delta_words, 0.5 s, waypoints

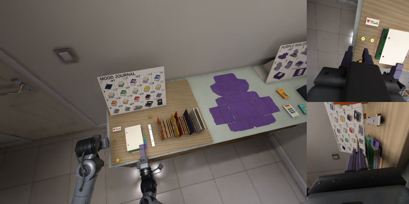R -70 815 120, -21 4 98, 7 100 -2, 3. L -279 743 130, -5 97 25, 98 0 21, 30. Base. Head 0 62. Camera 1689, 0 88 47, 100 0 0

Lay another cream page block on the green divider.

R left 1 down 18 near 1 tipaway 0 close 2 L right 0 B500500500
